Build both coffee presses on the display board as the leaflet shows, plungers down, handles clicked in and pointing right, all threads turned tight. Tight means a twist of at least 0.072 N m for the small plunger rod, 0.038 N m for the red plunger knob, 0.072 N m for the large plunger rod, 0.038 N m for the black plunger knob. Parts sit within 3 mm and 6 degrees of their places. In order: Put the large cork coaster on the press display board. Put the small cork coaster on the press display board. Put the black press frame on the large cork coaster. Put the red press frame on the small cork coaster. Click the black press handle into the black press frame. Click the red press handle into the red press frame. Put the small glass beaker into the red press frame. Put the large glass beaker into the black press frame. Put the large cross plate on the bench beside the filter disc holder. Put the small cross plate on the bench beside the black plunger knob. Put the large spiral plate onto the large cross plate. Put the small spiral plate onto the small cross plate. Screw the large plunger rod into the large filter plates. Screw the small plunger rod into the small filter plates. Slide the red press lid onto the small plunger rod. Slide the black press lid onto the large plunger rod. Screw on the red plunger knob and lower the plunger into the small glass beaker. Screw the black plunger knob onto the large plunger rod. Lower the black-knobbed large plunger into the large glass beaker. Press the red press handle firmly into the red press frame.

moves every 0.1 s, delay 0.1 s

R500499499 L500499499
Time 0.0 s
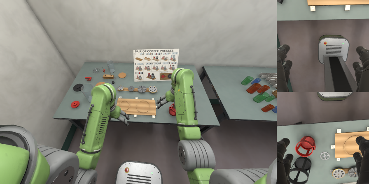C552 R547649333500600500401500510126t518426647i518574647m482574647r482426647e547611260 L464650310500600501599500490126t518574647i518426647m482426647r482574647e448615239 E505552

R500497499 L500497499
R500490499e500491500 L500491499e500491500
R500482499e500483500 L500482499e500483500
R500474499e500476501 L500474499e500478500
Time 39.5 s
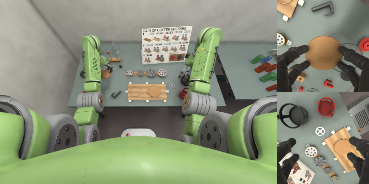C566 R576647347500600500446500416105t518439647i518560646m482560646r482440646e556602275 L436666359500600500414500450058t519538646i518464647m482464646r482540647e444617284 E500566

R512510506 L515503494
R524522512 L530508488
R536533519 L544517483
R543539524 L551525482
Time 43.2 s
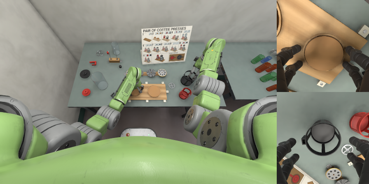C566 R606675365499600500445500416105t518439647i518560646m482560646r482440646e572606295 L491705340500600500413500450089t519552647i518447647m482448647r482553647e459633269 E500566

hold
Lr500499500
Lr500499500
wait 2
R499499499500490499500
R499499499500478499500
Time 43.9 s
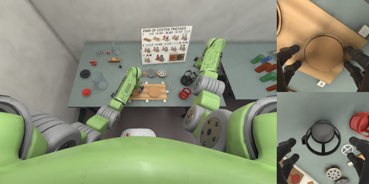C566 R606675365499600500445500416105t518439647i518560646m482560646r482440646e572606295 L491705340500600500413500450091t519553647i518447646m482446647r482554647e459633269 E500566

R499499498500467500500
R498499498500461500500 L499499499
R498499498501458500500
R498499499501457500500
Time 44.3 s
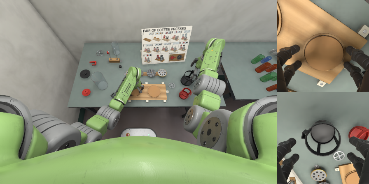C566 R606676365500600500483500401105t518439647i518560646m482560646r482440646e572605295 L491705340500600500413500450091t519553647i518447646m482446647r482554647e460633269 E500566

R499498499500458500500e501490503 L499499499e501501502
R499498499500458500500e501495503 L499497499e501498502
R499498499500458500500 L499492499e501497501
R499499499501459499500 L496485499t500498500i500503500m500503500r500498500
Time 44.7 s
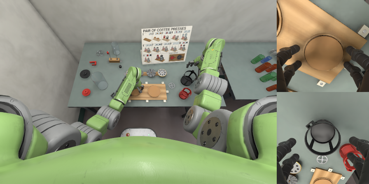C566 R605676365500600500542500409105t518439647i518560646m482560646r482440646e572603295 L491705340500600500413500450091t519553647i518447646m482446647r482554647e459634269 E500566

R499499498501464499500 L482479500t500492500i500509500m500508500r500492500
R499499498500472500500 L466475500t500489500i500513500m500512500r500489500
R499498498500484500500 L452470500t500491500i500513500m500512500r500489500
L445466501t500494500i500512500m500512500r500488500
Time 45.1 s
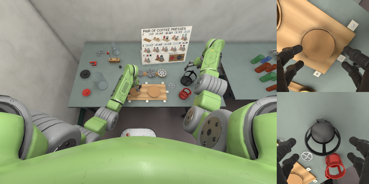C566 R605676365500600500581500441105t518439647i518560646m482560646r482440646e572602295 L484698340500600500413500450076t519546647i518454646m482453647r482547647e457633267 E500566

L441464502500500501500t500496500i500512500m500512500r500488500
L440464501t500496500i500512500m500512500r500488500
L441464501t500491500i500511500m500512500r500488500
R499499499 L441464501t500488500i500505500m500505500r500495500
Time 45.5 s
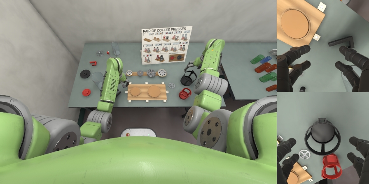C566 R606676365500600501584500446105t518439647i518560646m482560646r482440646e572602295 L462683341500600501413501451054t519539647i518469646m482468647r482533647e451631264 E500566

L440464502t500488500i500504500m500505500r500494500
L440464501t500498499i500505499m500506499r500494499
L440464501t500496498i500511497m500512497r500487497
L440464501t500499500i500501500m500501500r500499500
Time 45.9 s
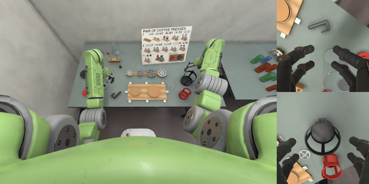C566 R605676365500600501584500445105t518439647i518560646m482560646r482440646e572602295 L438669342500600501413501450035t519527646i518476646m482476647r482525647e445625266 E500566

L440464501t500494500i500503500m500504499r500496499
L442465501t500501501i500495502m500494501r500505501
L451469501t500499501
L462476500
